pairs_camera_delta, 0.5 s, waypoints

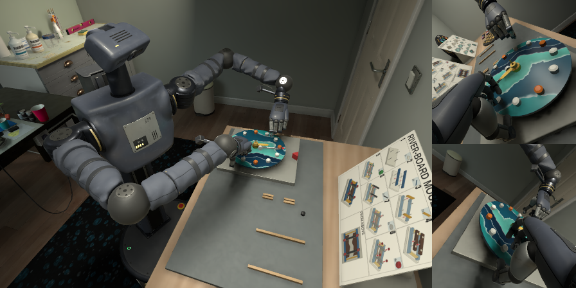R 81 52 948, 13 64 76, 41 -73 55, 27, tips 16 18 107, 16 76 108, 6 43 74, -10 40 66, -22 39 60. L 247 -44 1075, 0 86 50, 31 -48 82, 28, tips 16 -17 107, 16 -77 108, 6 -43 75, -9 -40 65, -22 -39 59. Base. Camera 742, -5 -77 -64

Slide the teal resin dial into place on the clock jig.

R: position x=+7 y=-2 z=+27 rotation rx=-1.5 ry=-6.0 rz=-4.2 grip=+1 thumb thumb_x=+0 thumb_y=+0 thumb_z=+0 index index_x=+0 index_y=+0 index_z=+0 middle middle_x=+0 middle_y=+0 middle_z=+0 ring ring_x=+0 ring_y=+0 ring_z=+0 little little_x=+1 little_y=+0 little_z=+0 | L: position x=+0 y=+0 z=+0 grip=-1 thumb thumb_x=+0 thumb_y=+0 thumb_z=+0 index index_x=+0 index_y=+0 index_z=+0 middle middle_x=+0 middle_y=+0 middle_z=+0 ring ring_x=+0 ring_y=+0 ring_z=+0 little little_x=+0 little_y=+0 little_z=+0 | base forward=+0 left=+0 turn_left=+0.0
